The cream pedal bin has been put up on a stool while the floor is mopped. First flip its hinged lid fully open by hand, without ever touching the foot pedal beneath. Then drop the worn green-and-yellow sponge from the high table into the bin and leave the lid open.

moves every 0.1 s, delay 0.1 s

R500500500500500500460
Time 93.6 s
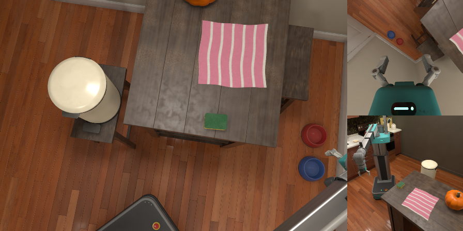C581 R626718248501600500441500581070e606670232

R495500503501498499460
R487500508502494497460
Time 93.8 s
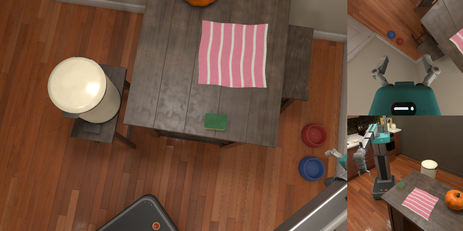C581 R626718248501600501441500581069e606670232

R476499514504489494460
R467498520505485492460
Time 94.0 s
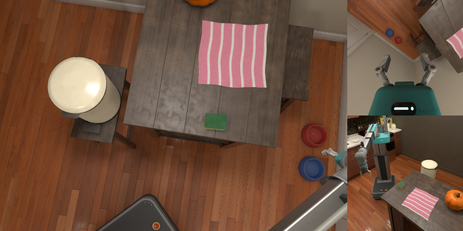C581 R622718250504600503436501577058e602670233

R459497524506481490460
R452496526508478488460
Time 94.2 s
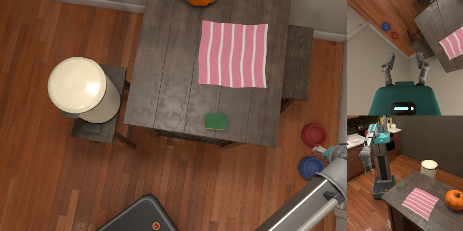C581 R614718255510599507427502569041e593670235

R446494526508476487464
R444493526507476486500
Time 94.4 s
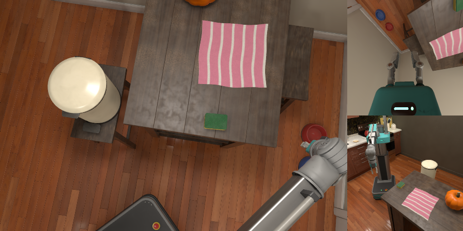C581 R603717261517597516417506555022e580670236

R443492526507475486500
R443491524507475486500
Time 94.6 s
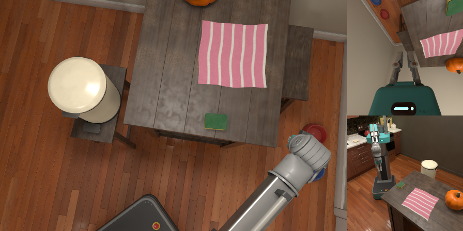C581 R591715267524594524409514539004e566670237

R443490521506476486500
R442490520505475486500
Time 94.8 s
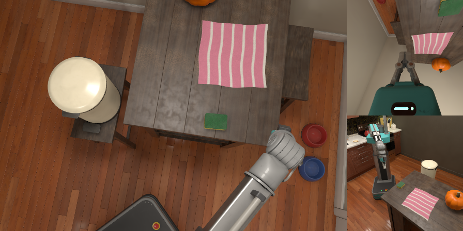C581 R578713272529590533405522522000e552670236

R441490518504475486500
R440491517503475487500
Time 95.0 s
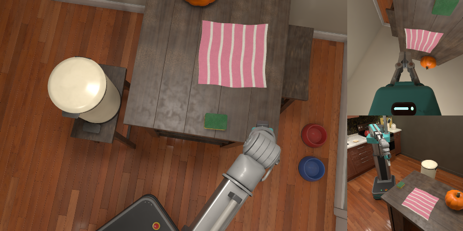C581 R565711276531585542405532505000e539670236

R440491515502475487500
R440492514501475486500
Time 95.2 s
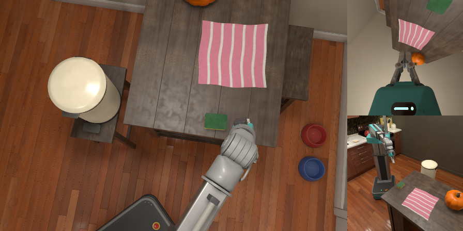C581 R552709280531581549410542488000e526670235

R439494512499476487500
R438495511498475488500
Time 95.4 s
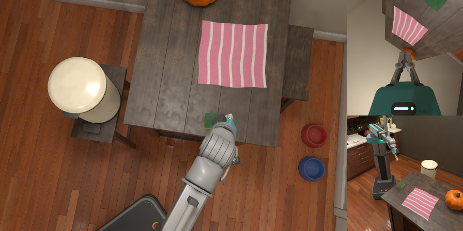C581 R539708283531578555419551472000e515670234

R438496510497474487500
R438498508497474487500
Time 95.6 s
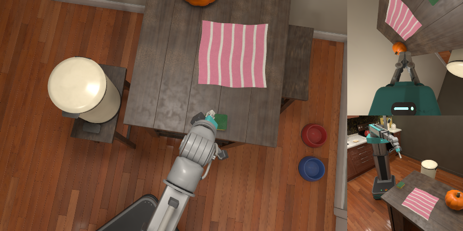C581 R525707285527576558431558457000e504669234

R438499507497474487500
R438498506497474487500
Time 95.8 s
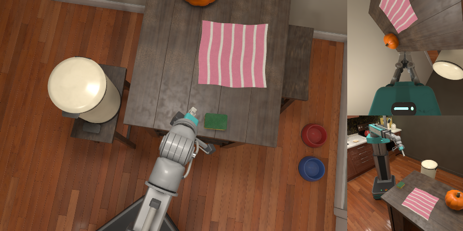C581 R511706287524575561447563443000e494670234

R438497505498474487500
R438497504499474486500
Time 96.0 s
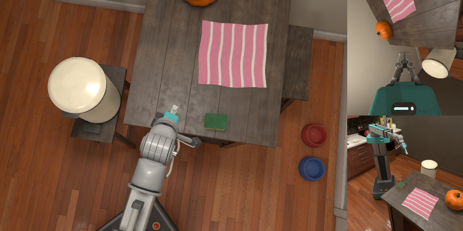C581 R497706289519574564466566433000e484670233

R438497503499473485500
R437497501499473485500
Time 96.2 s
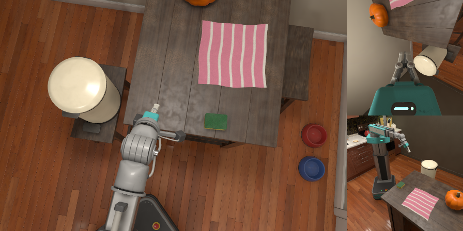C581 R484705289515573567488568428000e474670232

R438497500500473486500
R439497499501473485500
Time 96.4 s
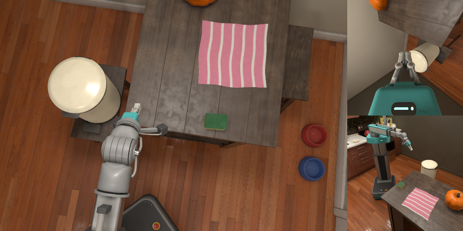C581 R470705290510572569511568428000e464670231

R440497499501474485500
R440496498502474485500
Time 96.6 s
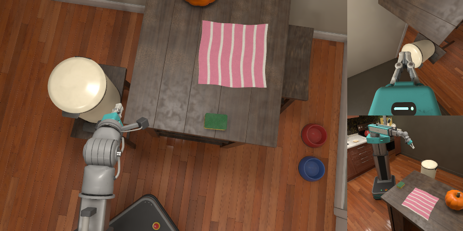C581 R456704289504570571533566432000e456670230

R439496496503474485500
R439496494504474484500
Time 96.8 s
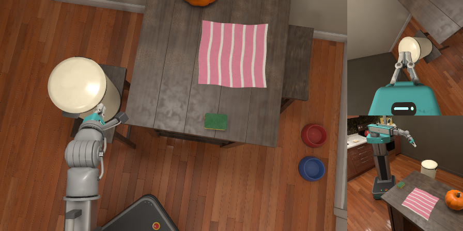C581 R443703289499569572553562442000e447670229

R440496493505474484500
R440496492506474485500
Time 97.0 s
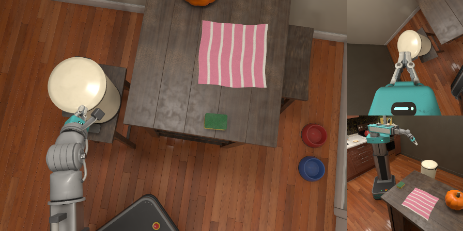C581 R430702287493567574570556455000e438669227

R441496490506475485500
R443495489507476485500
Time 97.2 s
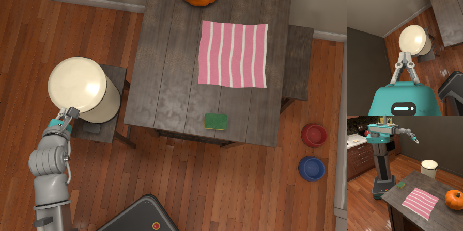C581 R416701285487565575583548473000e430670225

R449495489506478487500
R457496489506481489500
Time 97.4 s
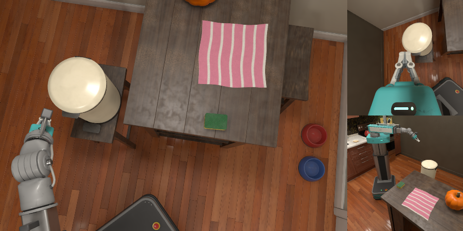C581 R404700283481563576592539490000e422670222

R467497491505486492500
R477498493503490494500
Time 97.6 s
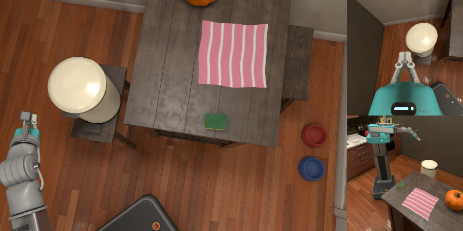C581 R395700280477561576595531504000e416670220

R487498497502493497500
R495499499501497499500
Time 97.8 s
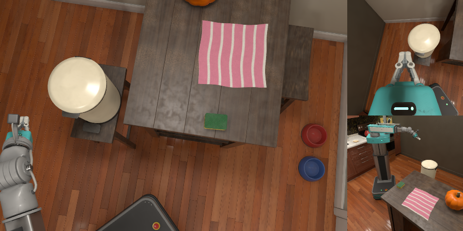C581 R391699279474561575596527510000e412670219

hold
hold
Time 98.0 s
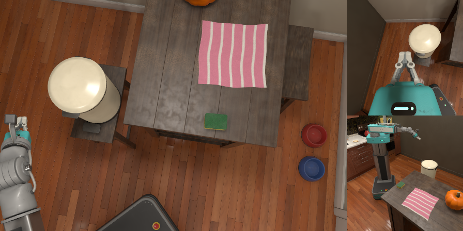C581 R390699279474560575596527512000e412669219

hold
R501501500
R500504500
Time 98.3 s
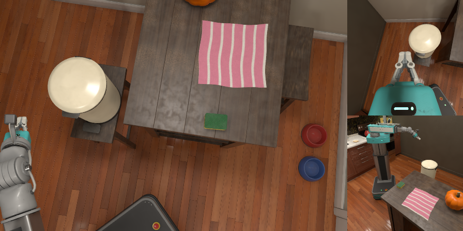C581 R390699279474560575596527512000e412669219

R500508500e500508500
R500511500e500511501
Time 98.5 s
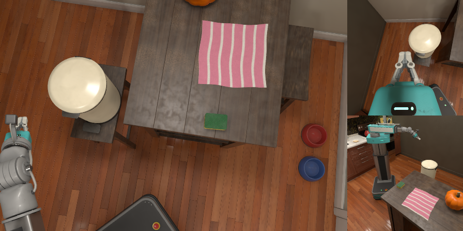C581 R390700279474560575596527512000e412670219

R500514500e500514500
R500517500e500517500
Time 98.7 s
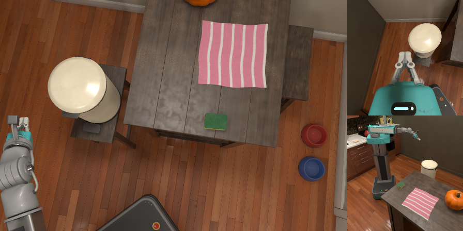C581 R390702279474560575596527512000e412673219

R500521500e500520501
R500524500e500522501
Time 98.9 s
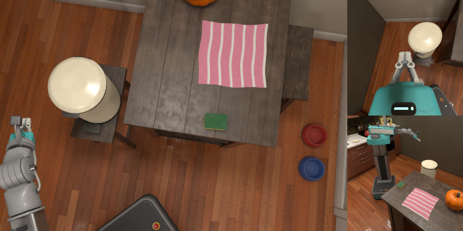C581 R390706279474560575596527512000e412676219

R500527500e499522502
R500529500e499522503
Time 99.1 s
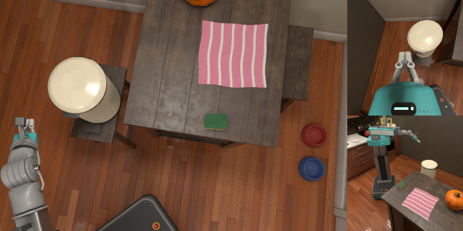C581 R390711279474561575596527512000e412681219

R500527500e499522502
R500525500e500522501
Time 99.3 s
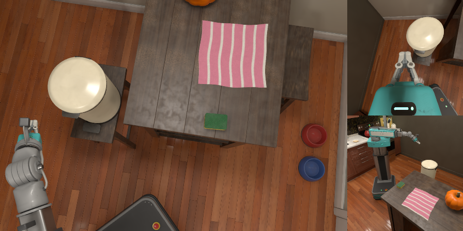C581 R390716279474562574596527511000e412686219

R500525500e500522501
R500525500e500522501
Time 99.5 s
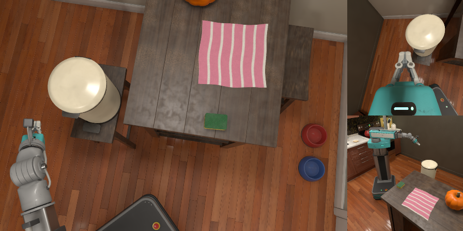C581 R390721279474562574596527511000e412691219

R500525500e500522500
R500525500e500522500
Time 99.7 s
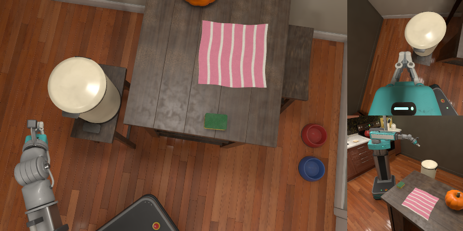C581 R390726279474562574596527511000e412696219

R500525500e500522501
R500525500e500522501
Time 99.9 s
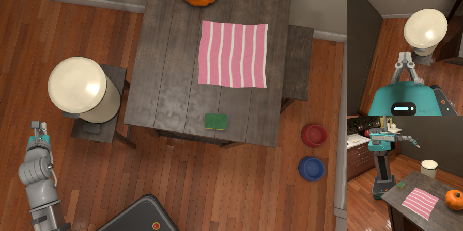C581 R390731279474562574596527511000e412701219

R500526500e500522501
R500526500e500522501
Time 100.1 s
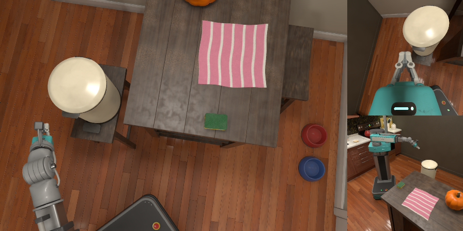C581 R390736279474562574596527511000e412706219

R500526500e500522501
R501526500e500522501
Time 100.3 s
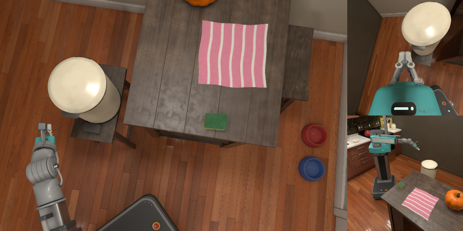C581 R390741279474562574596527511000e412711219

R501526500e500522501
R500526500e500522501
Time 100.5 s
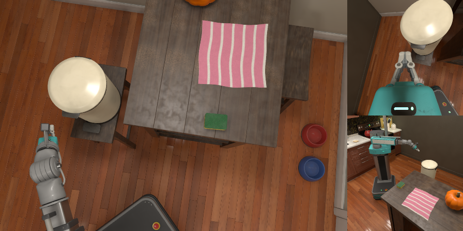C581 R390747279474562574596527511000e412716219

R500526500e499522500
R500526500e500522500
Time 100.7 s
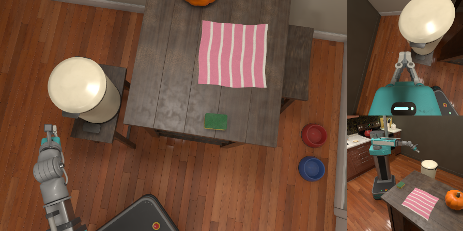C581 R390752279474562574596527511000e412721219

R500525500e500522500
R500525500e500522500
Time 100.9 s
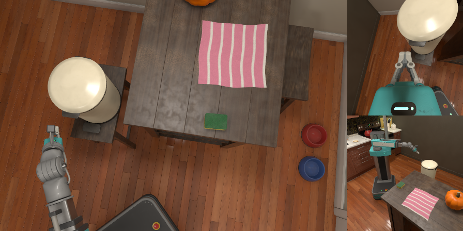C581 R390757279474562574596527511000e412726219

R500526500e500522500
R500525500e500522500
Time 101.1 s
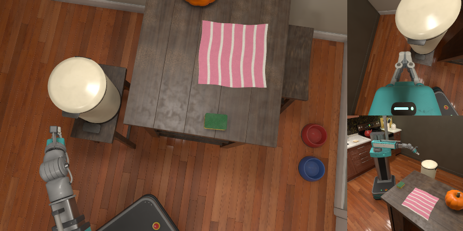C581 R390762279474562574596527511000e412731219

R500525500e500522500
R500526500e500522500
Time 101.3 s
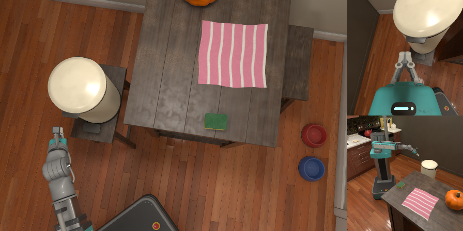C581 R390766279474562574596527511000e412736219

R500526500e500522500
R500525500e500522500
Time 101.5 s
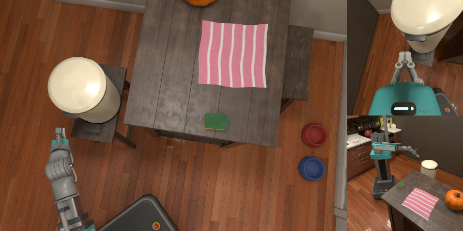C581 R390772279474562574596527511000e412741219

R500525499e500522500
R500525500e500522500
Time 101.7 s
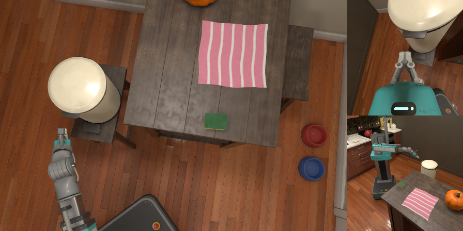C581 R390777279474562574596527511000e412746219

R500523500e500522500
R500519500e501522498
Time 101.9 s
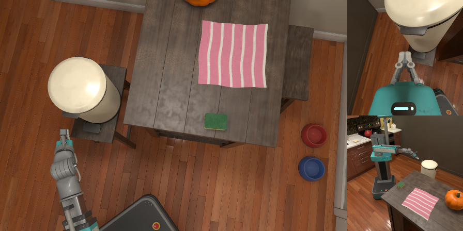C581 R390781279474562574596527511000e412751219

R500515500e501517498
R500510500e500511500
